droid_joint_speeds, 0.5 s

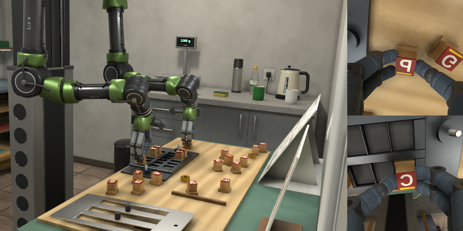R joints -17 -11 106 36 -85 106, 374 -74 55, -1 -6 -100, 0 -100 6, 19, tips 0 -17 145, 12 20 146, -12 19 147. L joints -9 -3 96 -37 -103 -79, 434 225 49, 0 -3 -100, -12 99 -3, 19, tips 0 19 145, 12 -17 147, -12 -18 147. Torso joints 766. Base. Camera 937 -1173 442, -37 91 -19, 92 39 5

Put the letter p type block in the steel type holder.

[0.01, 0.01, 0.13, -0.01, -0.13, 0.06, 0.73, 0.000, -0.033, 0.004, 0.000, 0.031, 0.004, 0.000, 0.032, 0.005, -0.02, -0.03, 0.30, -0.02, -0.21, 0.00, 0.97, 0.000, 0.000, 0.000, 0.000, 0.000, 0.000, 0.000, 0.000, 0.000, 0.000, 0.000, 0.000, 0.000]
